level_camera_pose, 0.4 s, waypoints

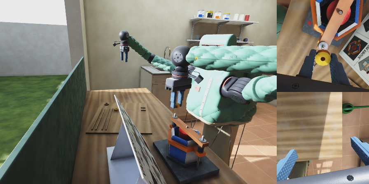R -125 169 1403, 0 100 0, -38 0 92, 110. L 178 264 622, 0 100 0, -85 0 -52, 29. Camera 1344, 1 32 95, 100 -3 0
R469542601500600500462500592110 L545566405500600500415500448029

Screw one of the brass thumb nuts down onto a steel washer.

L545572405500600500415500448000
